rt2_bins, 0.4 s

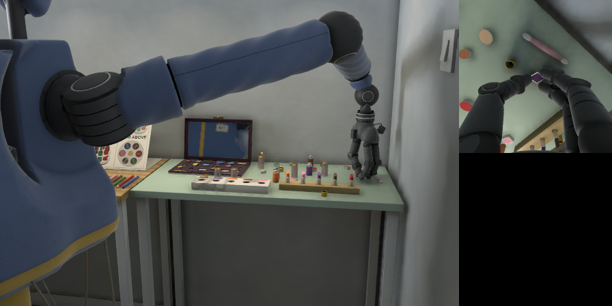R 895 -584 28, 1 0 -100, -61 -79 -1, 12, tips 0 -18 176, 15 17 178, -15 17 178. Base. Camera -599 -966 459, 83 51 -24, 52 -86 -1

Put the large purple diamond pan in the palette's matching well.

0 128 128 128 128 128 128 250 128 131 128 128 123 127 128 125 128 128 128 128
